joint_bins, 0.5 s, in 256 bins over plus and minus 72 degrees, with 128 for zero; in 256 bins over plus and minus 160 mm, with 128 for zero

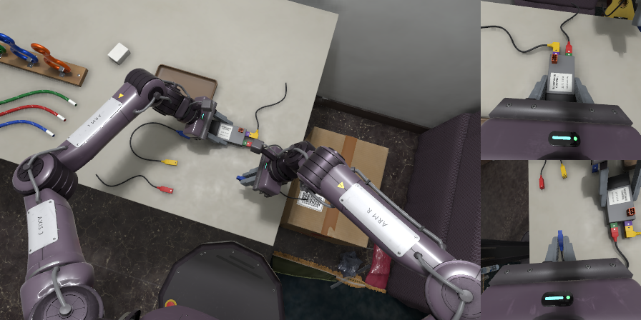R joints 100 13 -119 86 -35 36 -100, 432 104 86, -31 50 -81, 95 16 -26, 9. L joints 52 52 -60 73 -66 20 -158, 540 222 18, 11 -70 -71, -99 -15 0, 51. Torso joints 643. Camera 302 63 943, 19 9 -98, 43 -90 0

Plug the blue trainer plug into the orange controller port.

117 122 138 114 121 135 156 0 120 132 134 139 137 121 142 97 128
